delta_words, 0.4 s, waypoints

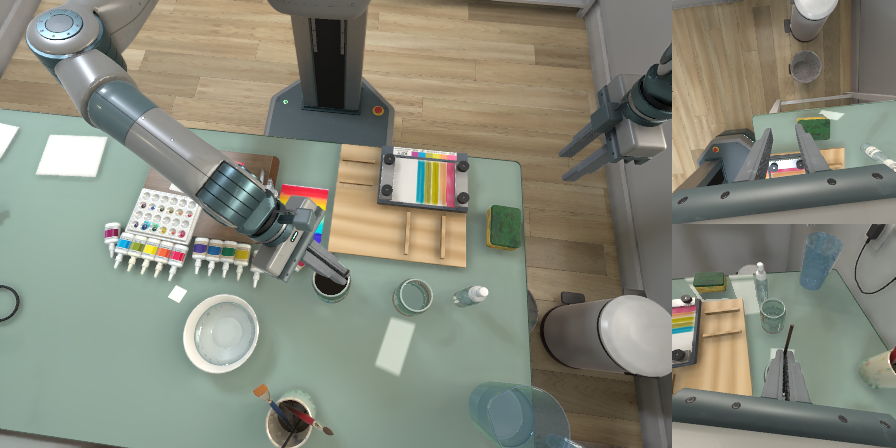R 1 634 113, 56 78 -28, -45 0 -89, 5. L 439 592 317, 0 100 0, -8 0 -100, 40. Base. Camera 770, -1 95 32, 100 1 0

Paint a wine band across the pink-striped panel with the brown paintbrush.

R left 13 down 1 away 10 tipaway 0 close 5 L right 0 B500500500
